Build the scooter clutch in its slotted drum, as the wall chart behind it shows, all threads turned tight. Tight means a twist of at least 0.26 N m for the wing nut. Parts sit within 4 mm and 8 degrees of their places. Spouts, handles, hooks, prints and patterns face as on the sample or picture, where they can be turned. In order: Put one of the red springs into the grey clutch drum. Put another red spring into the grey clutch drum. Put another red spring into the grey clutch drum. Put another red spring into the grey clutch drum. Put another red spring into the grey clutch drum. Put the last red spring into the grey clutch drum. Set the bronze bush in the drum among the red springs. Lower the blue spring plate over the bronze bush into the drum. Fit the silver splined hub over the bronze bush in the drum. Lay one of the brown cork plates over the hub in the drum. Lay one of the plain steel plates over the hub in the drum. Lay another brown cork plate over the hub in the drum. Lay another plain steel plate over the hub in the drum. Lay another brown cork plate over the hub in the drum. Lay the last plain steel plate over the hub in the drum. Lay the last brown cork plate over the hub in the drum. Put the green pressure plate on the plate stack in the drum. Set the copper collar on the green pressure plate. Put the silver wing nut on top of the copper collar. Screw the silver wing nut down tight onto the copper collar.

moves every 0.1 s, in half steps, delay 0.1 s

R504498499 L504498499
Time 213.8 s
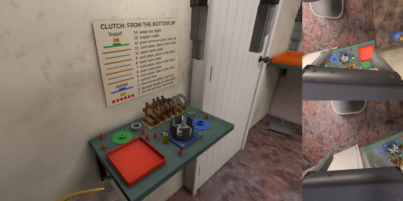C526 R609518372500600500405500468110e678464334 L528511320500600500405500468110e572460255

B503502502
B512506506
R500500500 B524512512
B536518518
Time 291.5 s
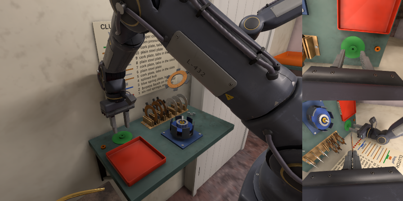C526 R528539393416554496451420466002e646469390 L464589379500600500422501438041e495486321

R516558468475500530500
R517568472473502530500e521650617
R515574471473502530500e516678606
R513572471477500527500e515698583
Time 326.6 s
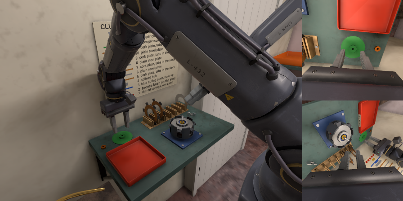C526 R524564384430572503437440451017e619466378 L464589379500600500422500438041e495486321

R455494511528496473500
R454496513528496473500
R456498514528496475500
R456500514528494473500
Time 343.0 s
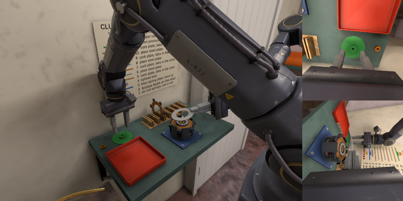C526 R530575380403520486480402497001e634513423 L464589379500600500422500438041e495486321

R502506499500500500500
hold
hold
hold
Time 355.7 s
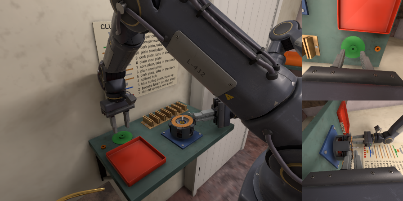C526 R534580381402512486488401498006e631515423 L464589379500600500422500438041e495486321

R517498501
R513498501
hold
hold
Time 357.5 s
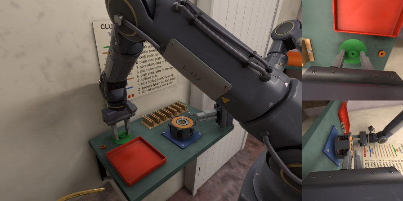C526 R536580381402512486488401498006e633514423 L464597379500600500421500438041e493490324

hold
hold
hold
L502496499
L504486499
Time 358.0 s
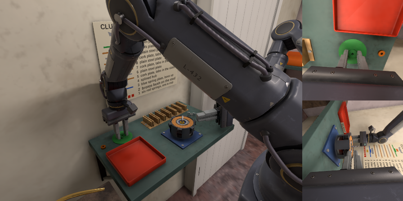C526 R536580381402512486488401498006e633514423 L464597379500600500421500438024e494489324

L510472499
L531458499
L556448501
L579446500
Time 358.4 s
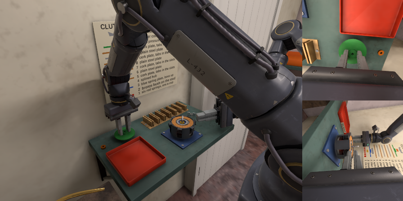C526 R536580381402512486488401498006e633514423 L470589379499600501422500438024e498483321

L592450501
L598452501
L598452501e536464481
L600450501
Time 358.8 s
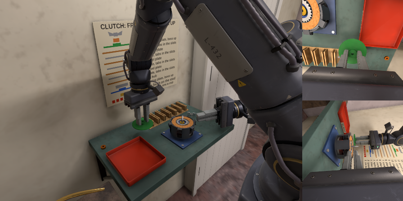C526 R536580381402512486488401498006e633514423 L490579379499600501421500438024e507474317

L598450499
L598452499
L596454500
L589468500
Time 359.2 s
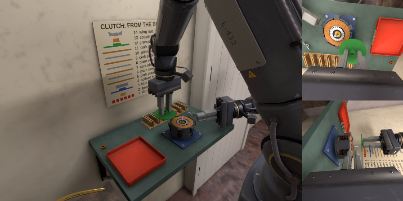C526 R536580381402512486488401498006e633514423 L508570379499600501422500438024e513469314

L575486500
L550512500499500498500
L525530499
L508530500
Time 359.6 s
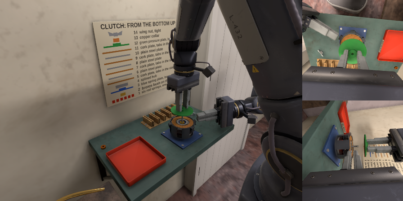C526 R536580381402512486488401498006e633514423 L522570379500600500422500438024e518466314

L502516499
L501506498
L501500498
hold
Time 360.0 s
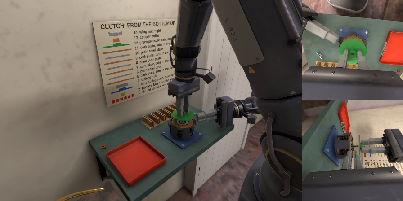C526 R536580381402512486488401498006e633514423 L522574379500600500422500438024e517467317

hold
hold
hold
L499498498
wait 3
L499506498
L501514498
L501512498
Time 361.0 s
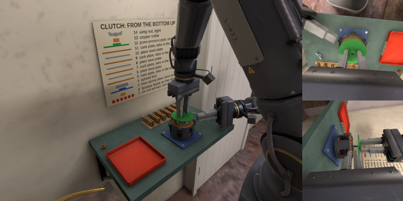C526 R536580381402512486488401498006e633514423 L522576379500600500422500438024e517468318

hold
hold
hold
L502508499
L502516499
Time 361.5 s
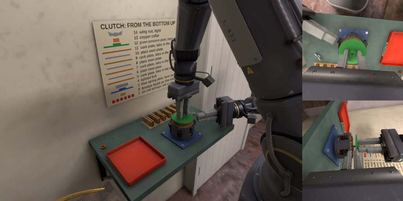C526 R536580381402512486488401498006e633514423 L522576379500600500421500438024e517468319

L501520498
L499518498500500500510
L499510498500500500508
hold
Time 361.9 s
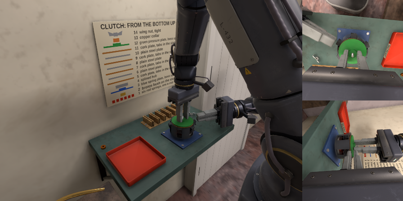C526 R536580381402512486488401498006e633514423 L522581379500600500421500438024e516469321

hold
L501496498
L502484499
L500468500
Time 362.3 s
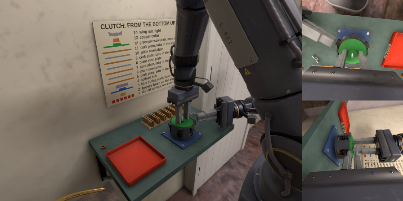C526 R536580381402512486488401498006e633514423 L522581379500600500421500438032e516469321

L493450498
L484440494500500500503
L457458489
L429486483
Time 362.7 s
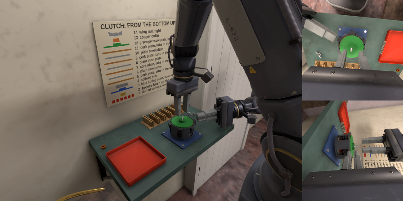C526 R536580381402512486488401498006e633514423 L519570379500600500421500438032e517466313

L407512481
L400526478
L398532477
L402530478
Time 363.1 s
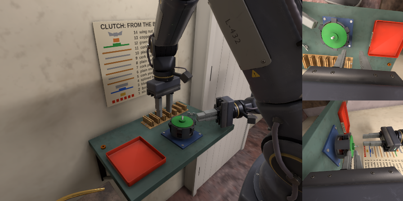C526 R536580381402512486488401498006e633514423 L502572375500600500422500438035e513468312

L400532478e459530503
L400532478e457532504
L400532478e458534506
L400530478e458538506
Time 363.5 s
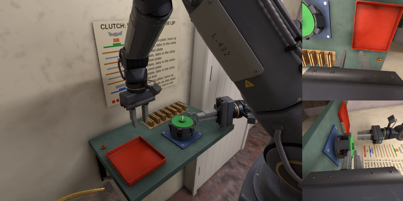C526 R536580381402512486488401498006e633514423 L480579371501600500421501438035e504474312

L400532478e456542506
L405530479e458542506
L418524482e464540506
L434520486e470536504
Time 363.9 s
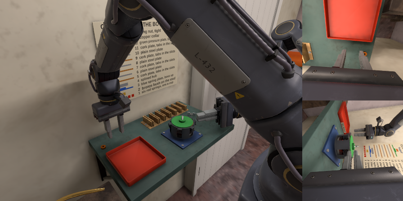C526 R536580381402512486488401498006e633514423 L456587366501600500422501438035e493485314

L460512493
L480504495
L495500497
hold
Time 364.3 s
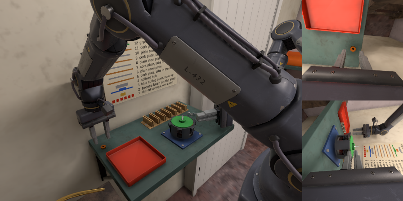C526 R536580381402512486488401498006e632514423 L449590365500600500421500438035e491488314

hold
hold
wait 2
L504496501
hold
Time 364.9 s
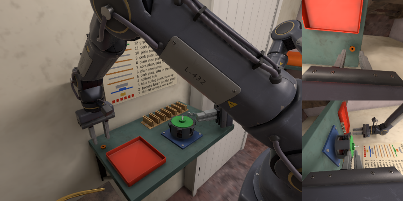C526 R536580381402512486488401498006e632514423 L449590365500600500422500438035e491488314

hold
hold
L501510498
L501522498
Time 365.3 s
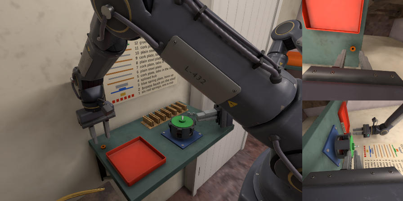C526 R536580381402512486488401498006e632514423 L449590365500600500422500438035e491488314

L501528498
L502526499
L502522499
L502516499
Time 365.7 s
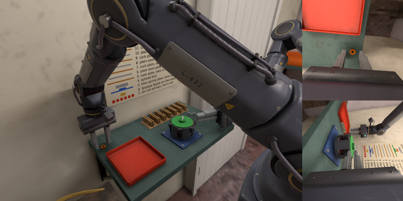C526 R536580381402512486488401498006e632514423 L449596365500600500422500438035e489491316

L502508499
hold
hold
L502498499501500502465
hold
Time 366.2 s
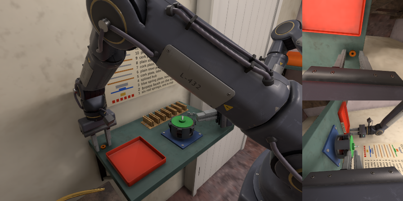C526 R536580381402512486488401498006e632514423 L449598365500600500422500438035e489492316

hold
hold
hold
hold
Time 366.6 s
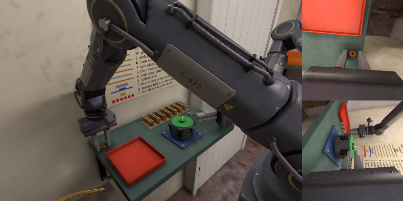C526 R536580381402512486488401498006e632514423 L449598365499600500422500438022e489491316

hold
hold
L502496499
L504484499
L511470501
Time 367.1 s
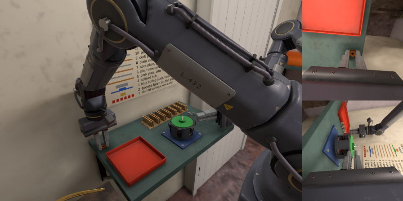C526 R536580381402512486488401498006e632514423 L449597365500600500422500438016e489491316

L537460506
L563456511
R502498499 L585456515
L599458518
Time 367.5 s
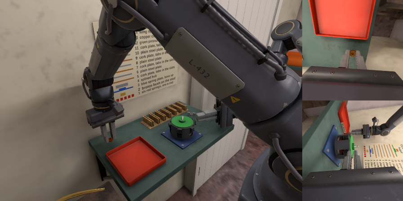C526 R536580381402512486488401498006e632514423 L458589367499600500422500438016e493485315

L604458520
L603458519
L601460519
L603462519
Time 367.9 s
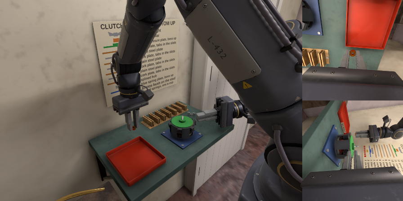C526 R536580381402512486488401498006e632514423 L482580371499600500422499438016e506473313

L603462519
L601460519499500498500
L602460521
L601462519e525486499
